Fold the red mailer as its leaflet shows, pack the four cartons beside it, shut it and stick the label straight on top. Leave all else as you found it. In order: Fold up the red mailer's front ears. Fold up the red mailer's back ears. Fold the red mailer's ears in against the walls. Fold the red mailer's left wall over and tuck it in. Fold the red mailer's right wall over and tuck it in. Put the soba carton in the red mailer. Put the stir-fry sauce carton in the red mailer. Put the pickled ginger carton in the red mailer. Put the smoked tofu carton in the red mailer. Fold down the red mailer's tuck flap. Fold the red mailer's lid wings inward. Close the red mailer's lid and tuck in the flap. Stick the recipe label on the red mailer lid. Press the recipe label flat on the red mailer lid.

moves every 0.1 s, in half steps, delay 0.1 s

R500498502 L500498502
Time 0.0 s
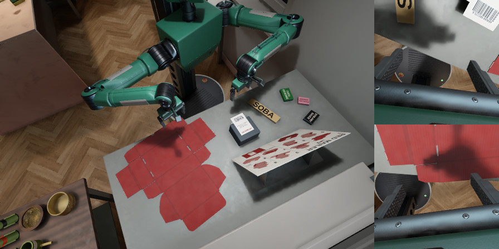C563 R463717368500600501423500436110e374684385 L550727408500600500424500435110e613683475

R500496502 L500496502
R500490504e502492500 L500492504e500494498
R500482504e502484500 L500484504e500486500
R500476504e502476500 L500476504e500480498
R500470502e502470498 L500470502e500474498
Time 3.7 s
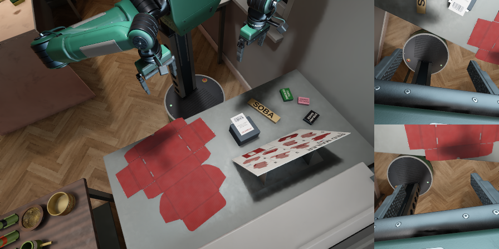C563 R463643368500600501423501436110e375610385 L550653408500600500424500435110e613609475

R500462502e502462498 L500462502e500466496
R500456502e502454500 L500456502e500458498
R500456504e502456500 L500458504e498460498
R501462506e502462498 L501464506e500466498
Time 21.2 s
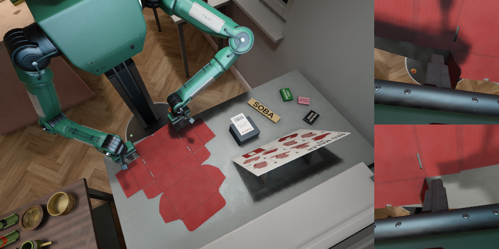C563 R404748323502600502418503442000e319701360 L473747372498600498419497442000e540648421

R528508405 L582508441e508476495
R528506405498500500500 L584508441500500498500e503484492
R530506406 L582508441e501486488
R530508404496500500500 L582508439500500498500
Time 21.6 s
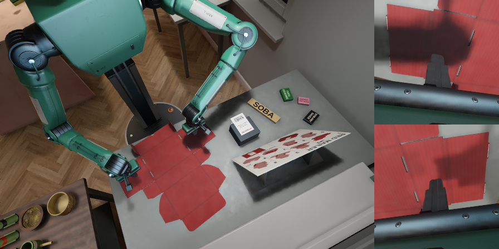C563 R410750301501600501418502442000e330700347 L491750359498600499419498442000e541644419

R528512405 L580512439502500498500
R524524421498500502500 L567524451
R516536444 L549538465500500498500
R509550473 L526552483e478528480
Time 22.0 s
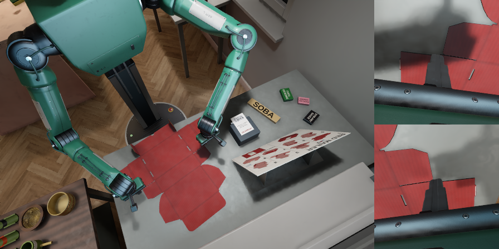C563 R416756283500600501418500442000e341698338 L507755348499600500419500442000e539646416

R501554494 L506554497e476530482
R498540502 L498540502
R498522504 L496522502
L498508500
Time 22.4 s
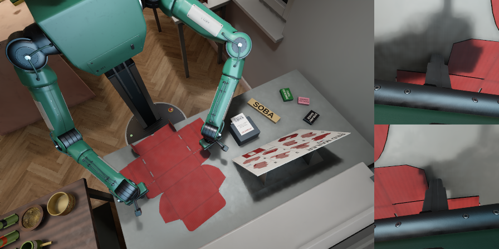C563 R416764282500600500418500442000e343698338 L507764347500600500419500442000e535650413

R500502502 L500504502
hold
hold
R504500504 L494502497
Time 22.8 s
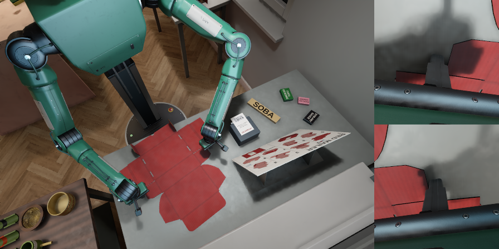C563 R416764282500600500418500442000e343698338 L507764347500600500419500442000e535651413

R509498507 L489500491
L483498488
L485496490
L489488493
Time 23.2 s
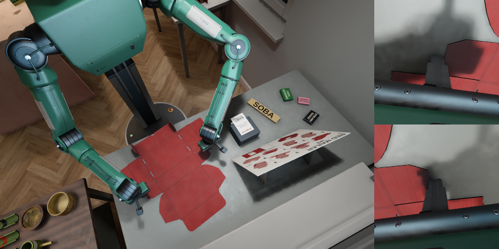C563 R417764283500600500418500442000e344699339 L505764345500600500419500442000e534651412

L494476497
L487458493
L479444488e509470489
L461438476
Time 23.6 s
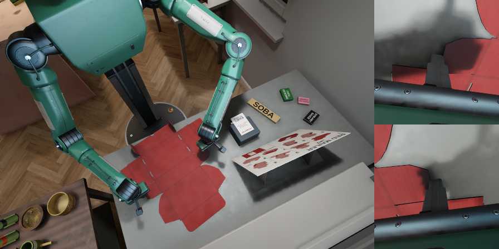C563 R417764283500600500418499442000e344699339 L504756343500600500419501442000e536647411

L444444464498502502500
L427468453495502509500
L418498446489500513500e468520465
L426524449490498515500e463532470
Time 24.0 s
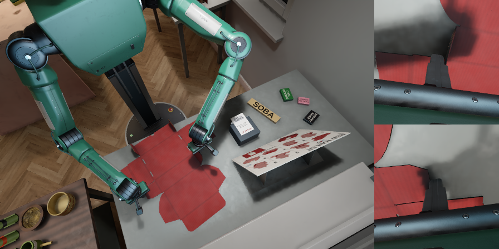C563 R417764283500600500418500442000e344699339 L490749334496600497419495442000e532646404

L435540456490500515500e457544474
L453552471e458546480
L472552485496500504500e462540484
R502498504 L485542493
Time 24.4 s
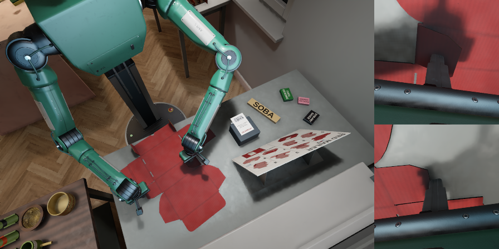C563 R417764283500600500418500442000e344699339 L480760326489599493419486443000e523655399

R507496505 L494528499498500500500
R507490507
R509482507
R513466511
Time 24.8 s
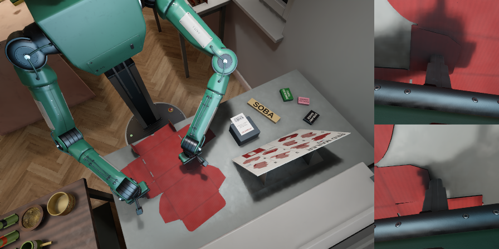C563 R417762283500600499418499443000e344699338 L479762326489599492419486442000e522656399

R520450516 L498512500
R535444527
R548446537
R565466550505498493500
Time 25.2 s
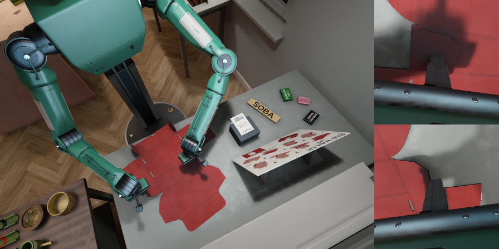C563 R423750287499600499418499443000e346698338 L479762326489599492419486442000e522656399

R576492556507498489500
R574512553509500487500
R565528548510500485500 L498512502
R552546539509500487500
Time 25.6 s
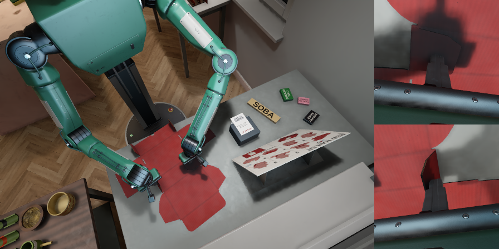C563 R439752298508600505419510443000e355701343 L479762326488599492419486443000e522657399

R539554530505500493500
R522544518
R511528509
R502512502500500498500
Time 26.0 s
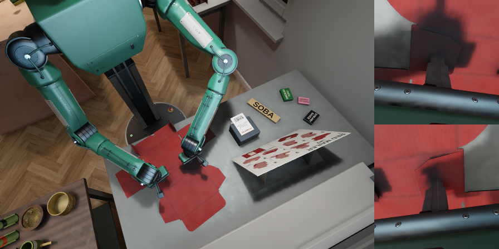C563 R444762303511599508419513443000e359702346 L479762326488599492419486443000e522656399

R500502500
hold
hold
R487480491500500502500 L509488509502500498500
R474458481498500504500 L524462520504500496500
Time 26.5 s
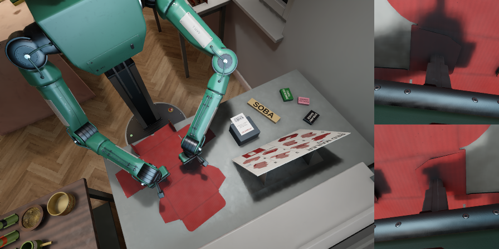C563 R444762303512599508419514443000e359702346 L479762326489599492419486443000e523656399

R457442470495500507500 L545434531505500491500
R448438467493500511500 L553424545505500487500e553438527
R454444467499500514500 L532430555496500484500e549440529
R471454469508498519500 L504438558488500477500
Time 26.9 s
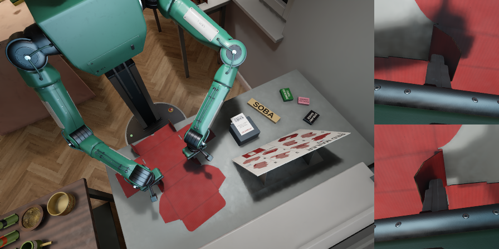C563 R435750295505600505418507443000e353700340 L489748334496600494419494442000e534644405

R500464476523498526500 L472448561477500472500
R522470484533500531540 L448454562469500469500
R529476491531500527540 L440468565462500468500
R522480496522498522540 L439484569456500468500
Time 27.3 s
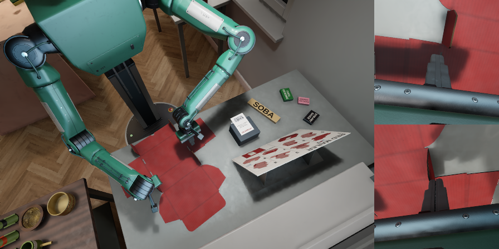C563 R436743290486596523418502443021e370692329 L481738347517595475418500443000e537643410

R510486499511498513500 L437498573452500467500e466578506
L438506577450498465540e447592495
L436508577450500465540e435612511
R498504502500500500500 L435508575450500465540e426632546
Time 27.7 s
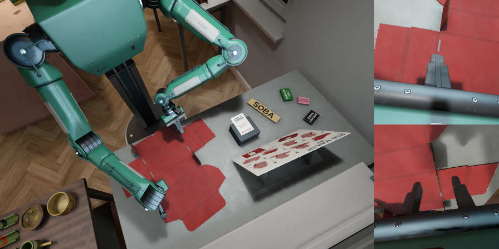C563 R438741290478593530418500442050e375690327 L468737363539573444418500442013e527663412

R498524504506500503500 L441512574450500465527e423632572
R499546508513500507500 L449518570454500467500e422616582
R497556508515500510500 L467538546465500475500e434586579
R497554508513500511500 L484556518476500482500e449560568
